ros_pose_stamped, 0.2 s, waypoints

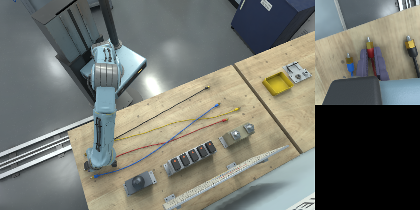R 369 -496 16, -32 -45 -83, -82 58 0, 12. Camera 688 -394 975, -24 35 -91, 82 58 1
pose: {position: {x: 0.3691, y: -0.4962, z: 0.0159}, orientation: {x: 0.438, y: -0.851, z: 0.134, w: 0.256}}
gripper: {position: 0.0123}

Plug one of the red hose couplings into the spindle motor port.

pose: {position: {x: 0.3689, y: -0.4964, z: 0.0359}, orientation: {x: 0.474, y: -0.832, z: 0.145, w: 0.251}}
gripper: {position: 0.0000}
